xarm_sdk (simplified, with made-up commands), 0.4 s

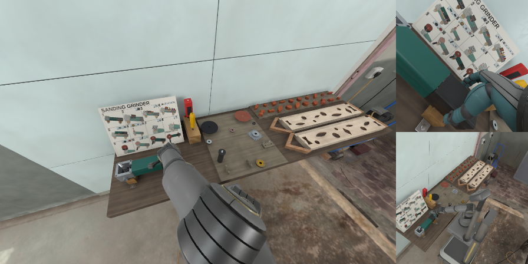R 372 184 94, -1 0 -100, 100 2 -1, 70, tips 13 -2 104, 18 81 105, 4 81 105. Base. Camera 14 139 674, 63 -17 -76, -27 -96 0
arm.set_servo_cartesian([371.7, 184.4, 94.3, -179.3, 0.1, 91.2])
arm.set_gripper_position(740)
arm.move_thumb(12.9, -2.0, 104.4)
arm.move_index(17.6, 80.6, 105.3)
arm.move_middle(3.8, 80.9, 105.0)
base.move(0.0, 0.0, 0.0)

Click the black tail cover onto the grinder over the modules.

arm.set_servo_cartesian([371.6, 182.5, 117.1, -179.9, -0.1, 91.2])
arm.set_gripper_position(605)
arm.move_thumb(12.9, 6.9, 104.4)
arm.move_index(17.6, 72.6, 105.3)
arm.move_middle(3.8, 71.9, 105.0)
base.move(-0.1, 0.1, 0.0)
